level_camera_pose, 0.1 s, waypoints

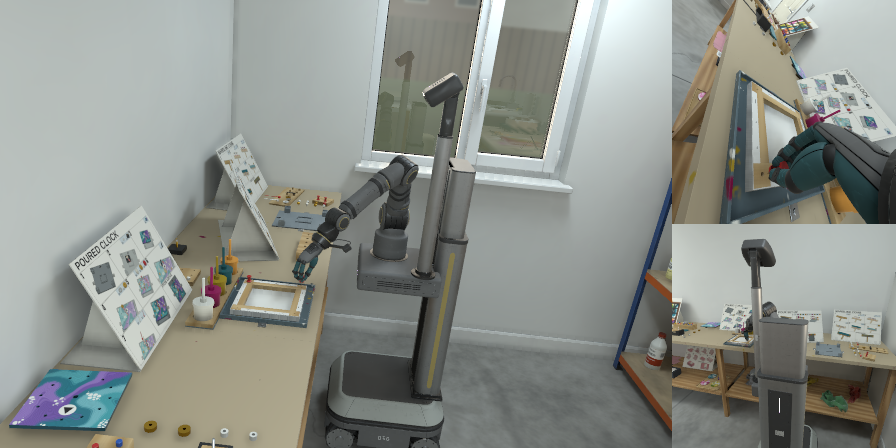R -36 751 1548, -15 99 3, -70 -9 -71, 2, tips 13 32 104, 17 46 104, 3 47 105. Base. Camera 1625, 3 34 94, 100 -9 0
R491688637485599503430491429002t500500500i500500500m500500500 B500500500

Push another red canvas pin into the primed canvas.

R491688637485599503430491429001t500508498i500496499m501497499
